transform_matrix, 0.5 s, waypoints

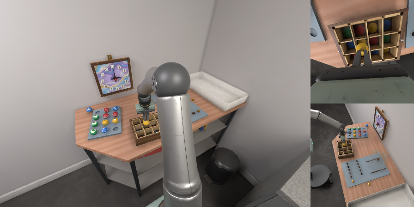R 536 -104 127, 0 0 -100, -21 -98 0, 9. Camera 8 110 703, 69 -37 -62, -47 -88 0
matrix: 0.979 -0.206 0.000 0.536 -0.206 -0.979 -0.002 -0.104 0.001 0.002 -1.000 0.127; gripper: 0.009

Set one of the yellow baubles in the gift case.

matrix: 0.985 -0.170 0.001 0.536 -0.170 -0.985 0.002 -0.104 0.001 -0.002 -1.000 0.103; gripper: 0.008
